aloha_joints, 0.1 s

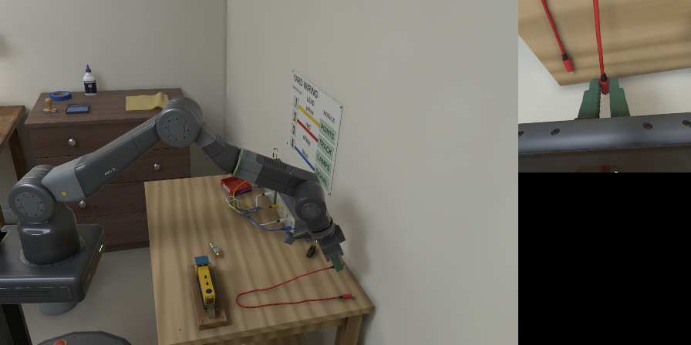R joints 5 66 42 6 46 -14, 847 -118 69, 43 4 -90, -9 100 0, 11. Torso joints 464. Base. Camera 533 -1015 815, 9 88 -46, 100 -8 4
[0.088, 1.159, 0.740, 0.105, 0.802, -0.237, 0.10, 0.464, 0.000, 0.000, 0.000]

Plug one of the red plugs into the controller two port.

[0.045, 1.063, 0.910, 0.099, 0.729, -0.216, 0.00, 0.464, 0.000, 0.000, 0.000]
